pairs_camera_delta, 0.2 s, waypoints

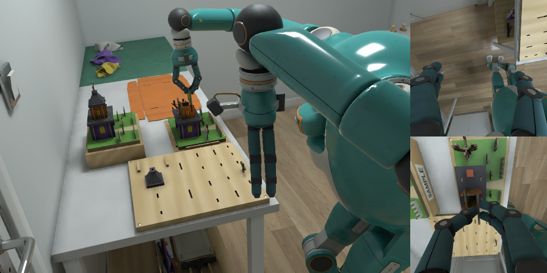R -57 -165 1268, 10 87 48, 96 -21 17, 0, tips 0 -9 145, 12 8 147, -12 8 147. L 94 47 650, 7 87 48, 1 -48 88, 126, tips 0 75 145, 12 -74 147, -12 -74 147. Base. Camera 631, -7 -88 -48

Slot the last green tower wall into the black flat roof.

R: position x=+2 y=+21 z=+11 rotation rx=-0.2 ry=-0.1 rz=+0.2 thumb thumb_x=+0 thumb_y=+9 thumb_z=-4 index index_x=+0 index_y=-7 index_z=-3 middle middle_x=+0 middle_y=-7 middle_z=-3 | L: position x=+0 y=+0 z=-1 rotation rx=-0.1 ry=+0.0 rz=-0.1 | base forward=+0 left=+0 turn_left=+0.0
